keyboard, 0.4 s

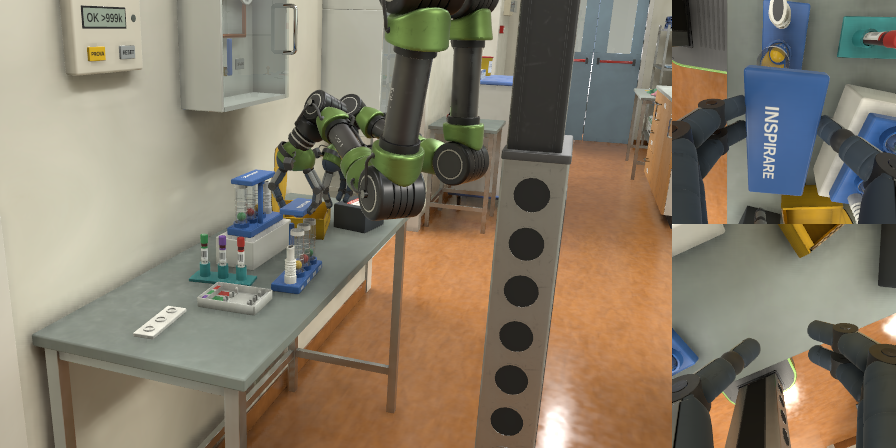R 12 453 1753, 1 99 13, 60 -11 79, 39, tips 0 -28 145, 12 27 146, -12 27 146. L -81 414 1535, 2 100 -1, -96 2 26, 52, tips 0 33 144, 12 -36 147, -12 -36 147. Base. Camera 593, 1 28 96, 100 -3 0

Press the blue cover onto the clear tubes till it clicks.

R> x1 L> d1 f7 w2 x15
